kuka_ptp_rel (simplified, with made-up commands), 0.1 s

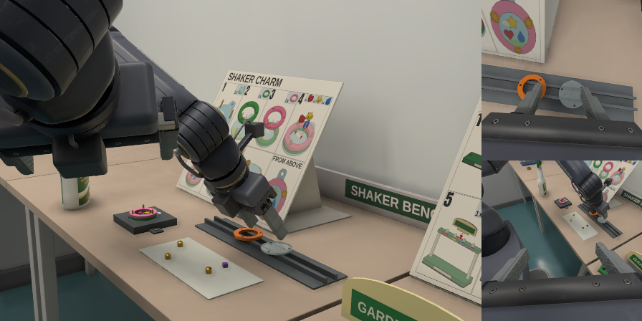R joints 3 -12 -7 143 51 52 54, 279 -93 266, 26 82 -51, 96 -25 8, 110. L joints 27 59 41 101 62 -54 98, 601 208 50, 59 17 -79, 28 -96 0, 63. Torso joints 457. Camera 200 -570 370, 40 89 -23, 91 -41 1

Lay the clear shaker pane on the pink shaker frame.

L: PTP_REL {A1 -0.70, A2 0.71, A3 -0.09, A4 -0.89, A5 0.30, A6 -0.37, A7 -0.01}
